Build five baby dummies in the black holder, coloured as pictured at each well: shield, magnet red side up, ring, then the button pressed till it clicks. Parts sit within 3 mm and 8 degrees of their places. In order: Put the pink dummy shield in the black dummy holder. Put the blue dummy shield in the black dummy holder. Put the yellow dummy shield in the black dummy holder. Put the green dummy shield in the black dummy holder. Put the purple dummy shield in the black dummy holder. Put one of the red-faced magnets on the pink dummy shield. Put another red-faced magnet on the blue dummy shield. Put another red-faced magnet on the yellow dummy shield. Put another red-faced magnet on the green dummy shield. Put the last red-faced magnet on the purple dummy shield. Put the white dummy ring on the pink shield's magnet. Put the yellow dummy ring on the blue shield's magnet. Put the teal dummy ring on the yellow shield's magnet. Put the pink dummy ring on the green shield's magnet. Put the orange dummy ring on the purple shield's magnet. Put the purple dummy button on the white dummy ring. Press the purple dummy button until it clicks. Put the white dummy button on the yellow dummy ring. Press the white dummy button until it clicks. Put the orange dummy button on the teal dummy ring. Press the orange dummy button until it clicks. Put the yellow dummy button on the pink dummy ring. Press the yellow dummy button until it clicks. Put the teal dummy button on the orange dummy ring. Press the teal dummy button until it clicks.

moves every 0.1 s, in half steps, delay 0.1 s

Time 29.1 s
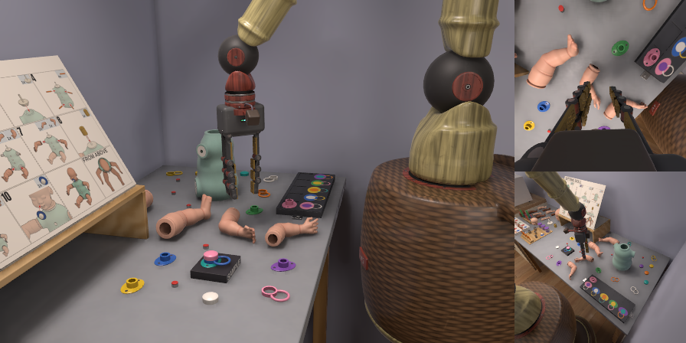C517 R485584500501600501593499538039e554436493

R427504427498492504500
R427512427499492502500
R428524429497494501500
R430536433497494501500
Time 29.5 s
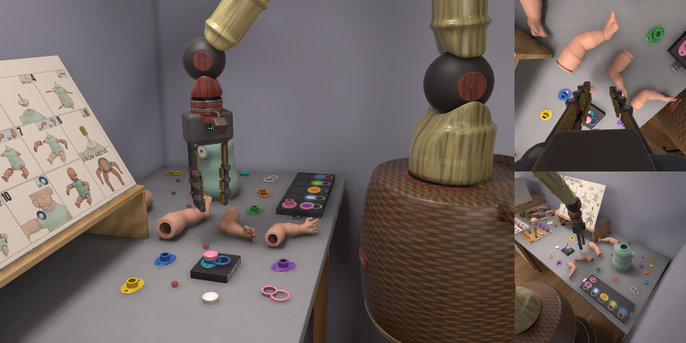C517 R469585484501600501591499542039e542441486

R438542436499494502500
R442542441498494504500
R457534457
R473524473497498501500
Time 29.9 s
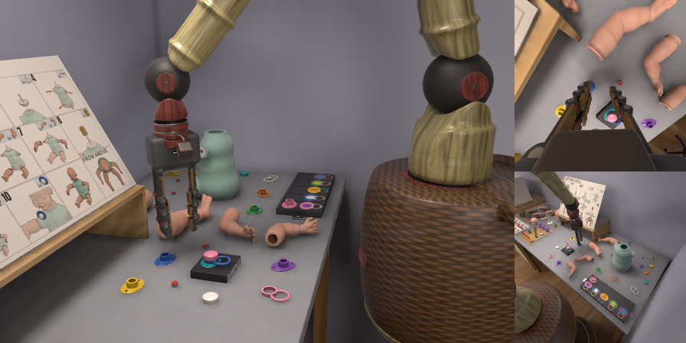C517 R455594469501600501589499546039e529450479

R487512489497498501500
R496506498
hold
hold
